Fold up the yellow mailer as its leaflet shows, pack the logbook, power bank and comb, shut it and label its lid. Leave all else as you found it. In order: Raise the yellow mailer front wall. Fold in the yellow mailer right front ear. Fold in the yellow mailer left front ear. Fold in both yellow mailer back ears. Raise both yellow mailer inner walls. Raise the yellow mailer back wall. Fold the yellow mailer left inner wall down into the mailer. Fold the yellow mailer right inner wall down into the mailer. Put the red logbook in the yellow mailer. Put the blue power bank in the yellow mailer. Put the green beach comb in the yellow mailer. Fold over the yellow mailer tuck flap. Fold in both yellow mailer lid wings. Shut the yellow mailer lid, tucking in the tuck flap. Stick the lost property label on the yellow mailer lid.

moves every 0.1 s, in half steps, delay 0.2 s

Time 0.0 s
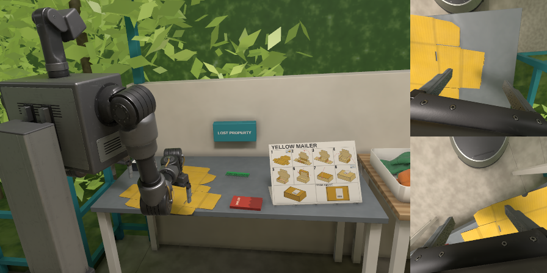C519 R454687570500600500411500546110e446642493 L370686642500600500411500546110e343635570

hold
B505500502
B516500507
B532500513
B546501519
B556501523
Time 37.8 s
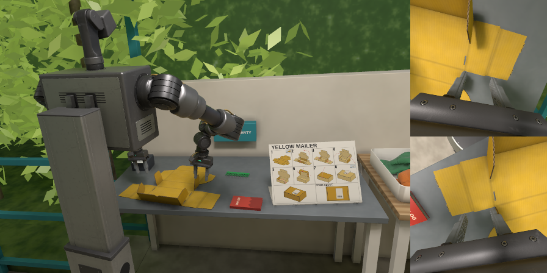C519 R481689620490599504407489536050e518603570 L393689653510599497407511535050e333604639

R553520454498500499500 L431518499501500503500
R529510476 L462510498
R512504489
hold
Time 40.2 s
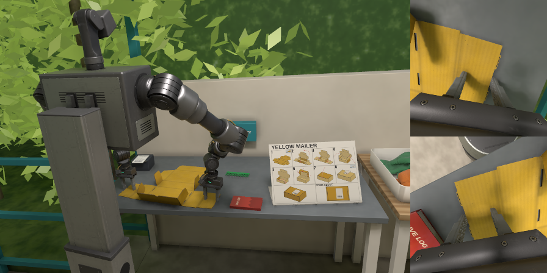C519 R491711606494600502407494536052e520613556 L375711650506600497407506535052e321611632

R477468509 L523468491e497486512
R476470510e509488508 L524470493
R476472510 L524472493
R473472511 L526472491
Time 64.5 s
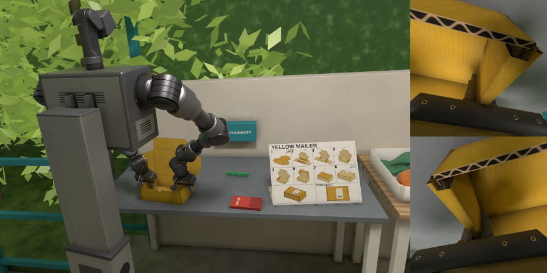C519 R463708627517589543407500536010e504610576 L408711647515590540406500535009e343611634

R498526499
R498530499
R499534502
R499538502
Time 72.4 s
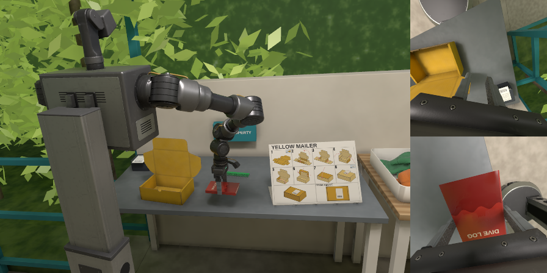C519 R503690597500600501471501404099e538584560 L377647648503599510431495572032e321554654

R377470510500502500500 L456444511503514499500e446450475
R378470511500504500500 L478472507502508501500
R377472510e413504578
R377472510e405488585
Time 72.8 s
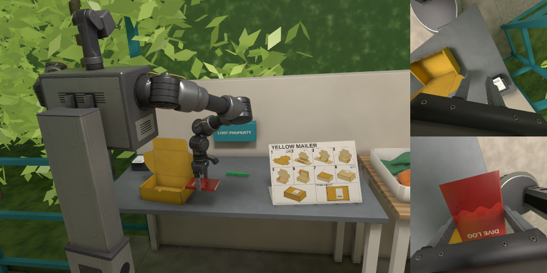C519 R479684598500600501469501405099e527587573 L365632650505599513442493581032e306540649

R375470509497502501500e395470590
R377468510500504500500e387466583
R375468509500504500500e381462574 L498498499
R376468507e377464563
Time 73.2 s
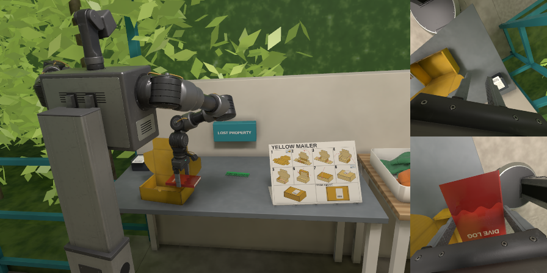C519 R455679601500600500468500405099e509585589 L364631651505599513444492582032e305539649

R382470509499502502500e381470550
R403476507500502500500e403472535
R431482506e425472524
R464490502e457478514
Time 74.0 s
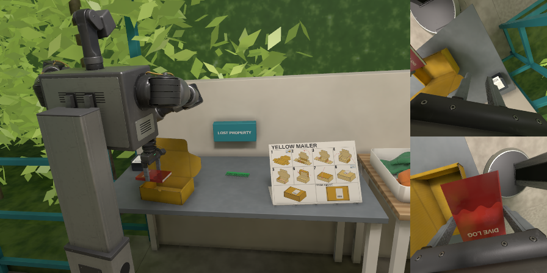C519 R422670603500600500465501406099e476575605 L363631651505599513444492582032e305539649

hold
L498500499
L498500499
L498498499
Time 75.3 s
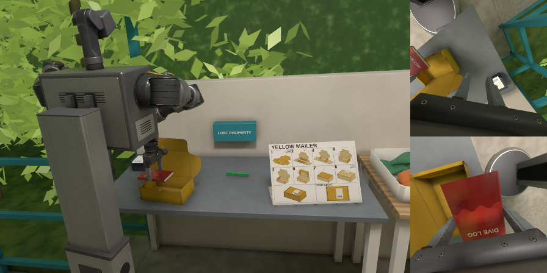C519 R424673610500600500465500406099e477575605 L363630651505599513444492582032e305539648

R530564576e479530495
R520582555e464542492
R509594530e463566480
R500604510e461590468
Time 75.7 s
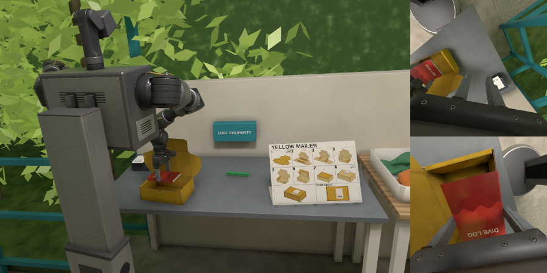C519 R431685626500600499465499406099e477579604 L364630651505599513444492582032e305539648

R500608500e459596457
R501594496e457578463
R499562497
R497534498
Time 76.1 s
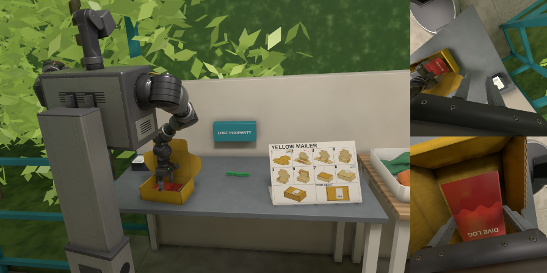C519 R432705629500600499465499406099e469594599 L363630651505599513444492582032e305539648

R498516499
R498514499e492518490
R498516499e493520488
R499518497500500500510e495518489
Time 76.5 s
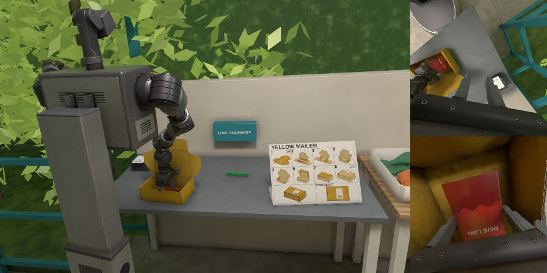C519 R432710629500600500465500406099e464600595 L363630651505599513444492582032e305539648

R499518497500500500509
hold
hold
hold
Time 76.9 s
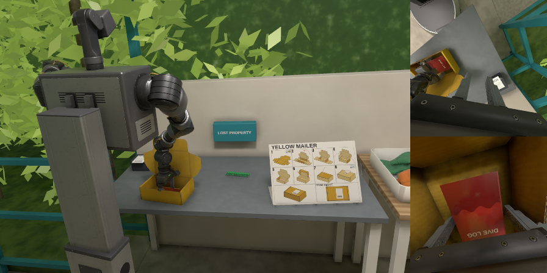C519 R432712628500600499465500406109e464602594 L363631651505599513444492582032e305539648

hold
hold
hold
hold
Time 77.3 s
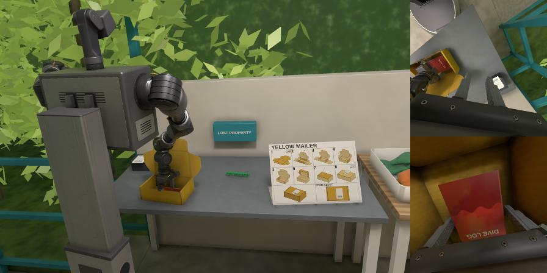C519 R432712628500600500465500406108e463603594 L363630651505599513444492582032e305539648

hold
R500454500 L462500513496486499540
R500408500 L421500526494470498540
R500376500 L394500534491462499540
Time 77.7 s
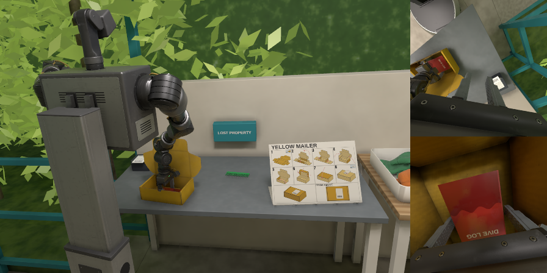C519 R432712628500600500465500406108e463603594 L363630651505599513444492582032e305539648

R494380491 L393500533491462499535
R487390467e546442522 L394500534491462499500
R482406444e538452516 L396500535493460500500
R482426444e521456515 L399500535494460501500
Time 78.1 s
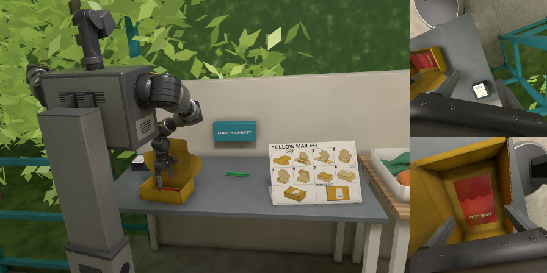C519 R431690627500600500465500406108e475592599 L344630658503600508425497566084e289541640

R491444467e509456516 L399500535493460503500
R495466487e501466513 L399500535493462503500
L399500535493464503500
L418500528494470501500
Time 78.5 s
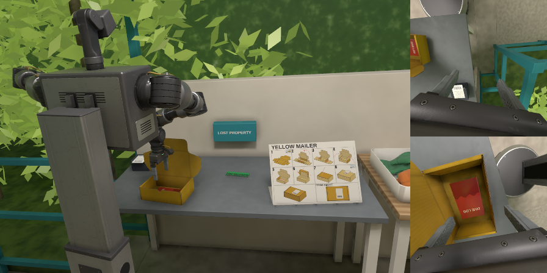C519 R428676619500600500465500406108e481583602 L324630665501600503410500544084e277543631

R501500498 L442500521496478502500e486498488
L472500510499488502500e496492495
L491498503e498494499
hold
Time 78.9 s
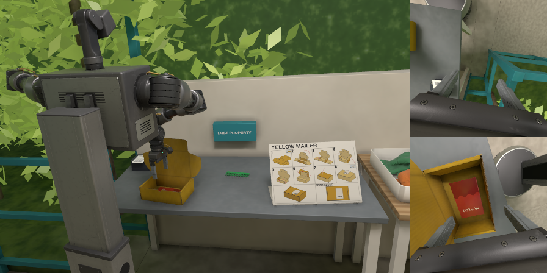C519 R428675619500600500465500406108e481581603 L309631670501600500404501527084e272544627

hold
hold
hold
hold
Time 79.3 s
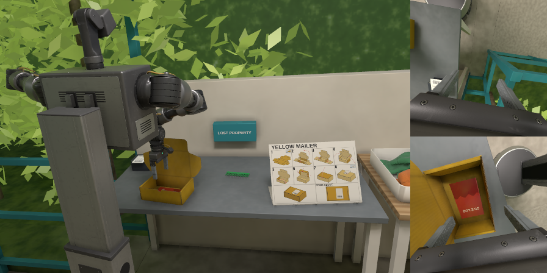C519 R428675619500600500465500406108e481581602 L309631670500600500403500526084e272543626

L503498499
R499498497
hold
hold
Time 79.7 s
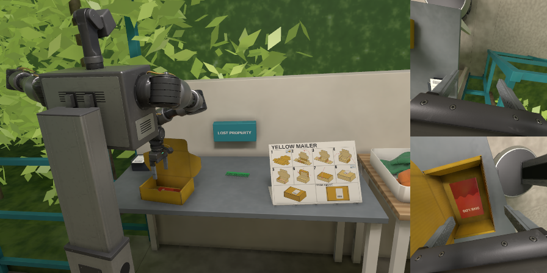C519 R428675619500600500465500406108e481581602 L309631670500600500403500526084e272543626

R500500500
hold
B500500497
B500500487
B500500471
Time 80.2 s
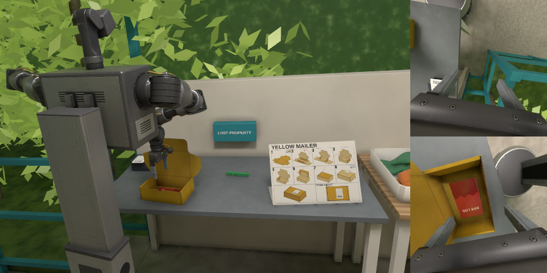C519 R428675619500600500465500406108e480581602 L309631670500600500403500526084e272543626

R504500501 L506498502 B500500455
B500500443
R507500500 L509498501 B500500433
R504500498 B500500427
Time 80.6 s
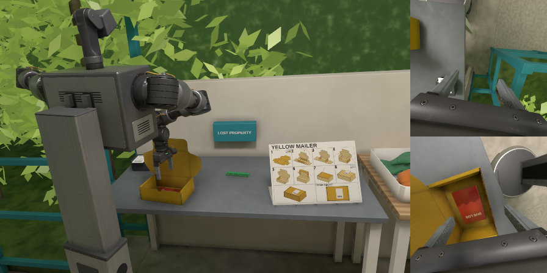C519 R436675615500600500457500410108e486581596 L322631678500600500406500534084e279543635

L503500499 B500500422
B499500424
B499500426
B499500433
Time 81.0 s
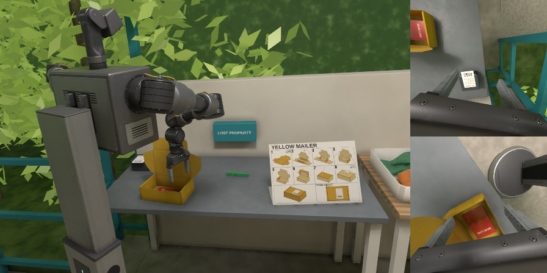C519 R456675604500600500439500421108e500581577 L357631689500600500415500553084e305543656

L498498499 B500500442
B500500456
L496500499 B500500470
R496500502 L494500501 B500500485
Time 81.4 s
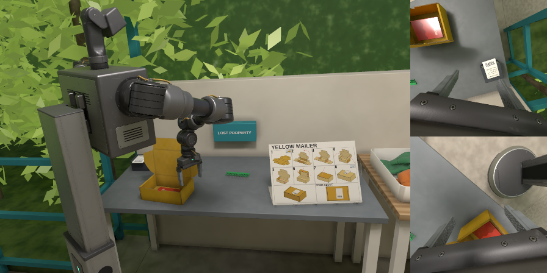C519 R470675592500600500426500433108e508581555 L389630693500600500426500568084e333543671

L492500502 B503500492
L494500501 B509500488
B517499477
B526499466
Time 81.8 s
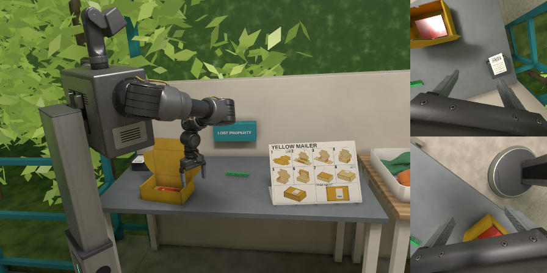C519 R473675589500600500422500437108e510581549 L396630694500600500430500571084e342543675

L514500500 B534499456
B541498448
L507500500 B546498438
R501498498 B551497431
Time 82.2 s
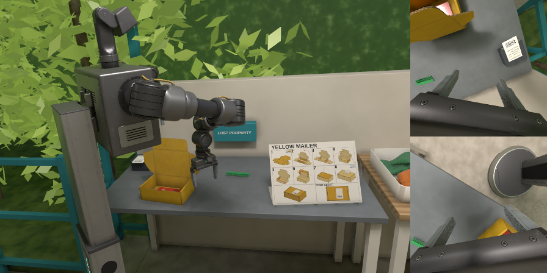C519 R489675586500600500416500446108e520581543 L425630699500600500438500579084e364543685

B554496425
B558496418
R505502496 L508500496 B560496418
B561495417
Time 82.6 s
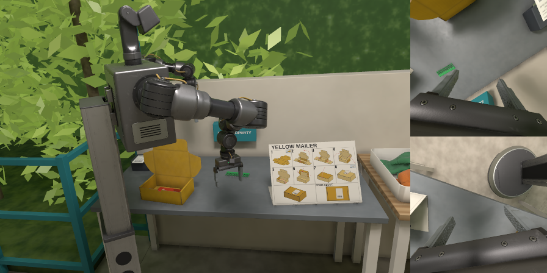C519 R518675577500600500407500464108e539581530 L478631701501600500456500590084e414543699

B559495416
B557495420
B554496427
B549496432
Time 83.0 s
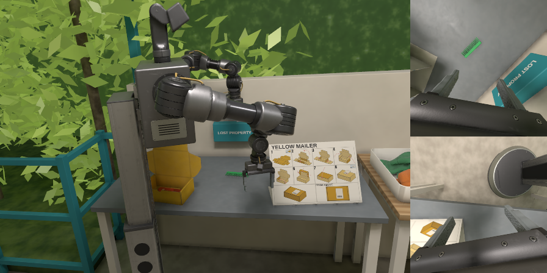C519 R549675560500600500401500487108e557581508 L540631689500600500478500598084e477543702

L496496499 B544497439
B538497448
L494498501 B531498459
B523499470
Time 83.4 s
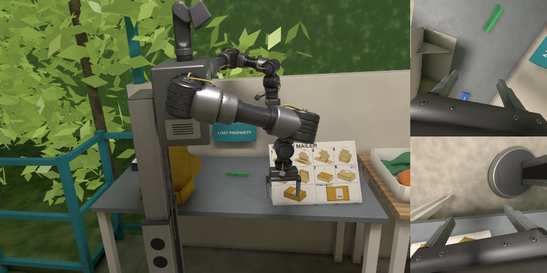C519 R570675540500600500400500507108e568581487 L586631669500600500497500600084e529543694

L491498503 B515499482
R492496504
R494498505 L491498506
hold
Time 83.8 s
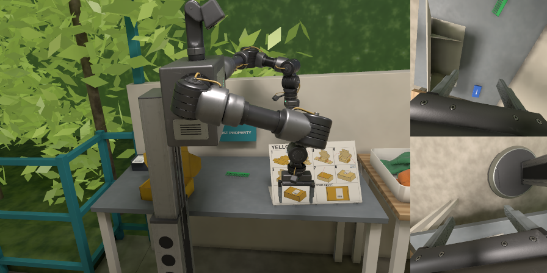C519 R578675531499600500401499515108e573581477 L604631658500600500505500600084e553543686

hold
hold
hold
hold
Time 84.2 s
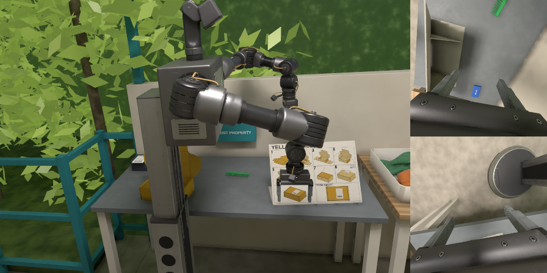C519 R577675532500600500401500514108e573581477 L602631660500600500505500600084e552543686

hold
hold
hold
hold
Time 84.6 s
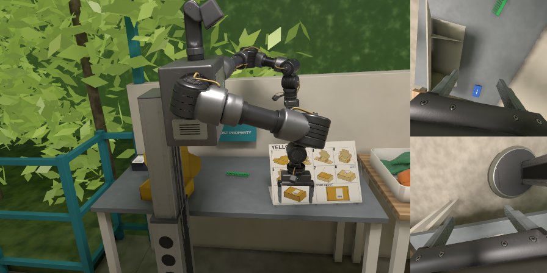C519 R578675531500600500401500515108e573581477 L604631659500600500505500600084e553543686

B501500500
B506500499
B517500498
B530500499
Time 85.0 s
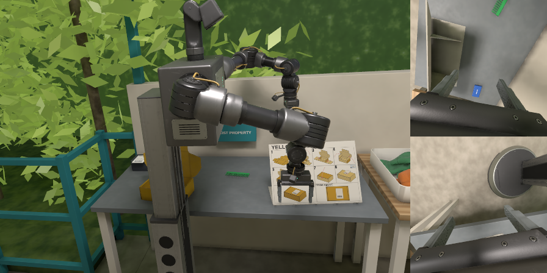C519 R578675531500600500401500515108e573581477 L604631658500600500505500600084e553543686

B543500503
B553501503
B561501501
B565501498
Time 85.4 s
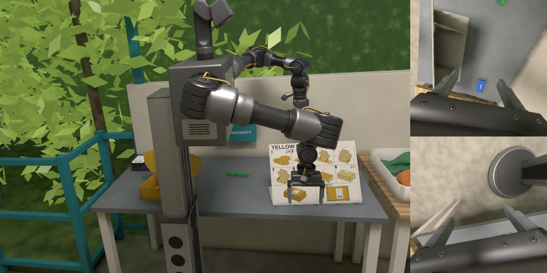C519 R590675527500600500401500517108e582581473 L618630654501600500507500600084e566543683

B567501496
B566501496
B562501495
B554501494
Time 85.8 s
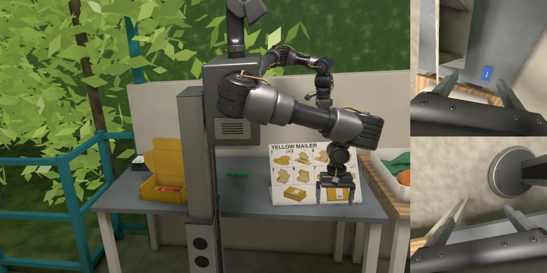C519 R617675521500600500402500518108e607581467 L647631648500600500508500600084e594543677

B545501495
B533501496
B520501496
hold
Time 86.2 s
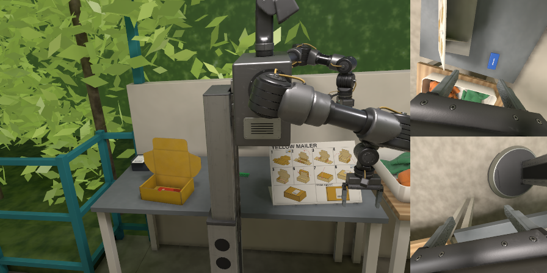C519 R638676516499600500402499519108e629581462 L670631642500600500509500600084e617543672

hold
hold
hold
hold
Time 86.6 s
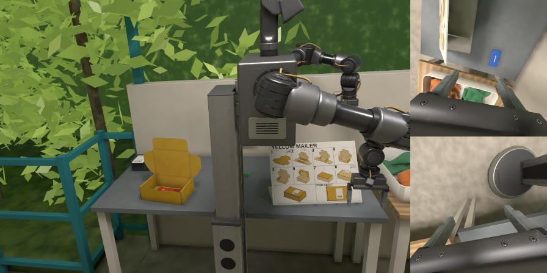C519 R640675515500600500402500519108e633581461 L672631641500600500510500600084e623543670

hold
hold
hold
hold
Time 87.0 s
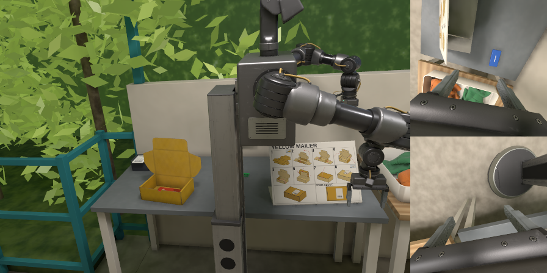C519 R641676515500600500402500519108e633581460 L673631641500600500510500600084e623543670

L500532517 B500500500
L505572535
L506602548
L508604549
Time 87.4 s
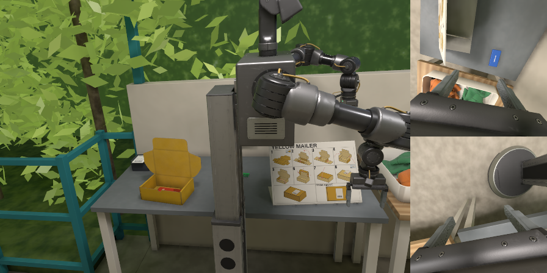C519 R640675515500600500402500519108e633581460 L672634642500600500510500599084e623544670

L506604548
L504600547
L504600544e519540484
L506600545e525542478
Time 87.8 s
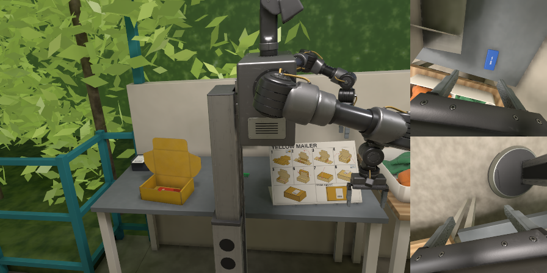C519 R641675515500600500402500519108e633581460 L674654652500600500510500600084e625551669

L507602546
L507598546
L504582537
L504558527
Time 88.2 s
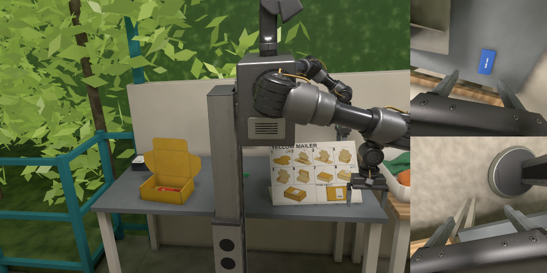C519 R640675515500600500402500519108e633581460 L675674661500600500510500599084e630560665

L501528513
L499510504
hold
hold
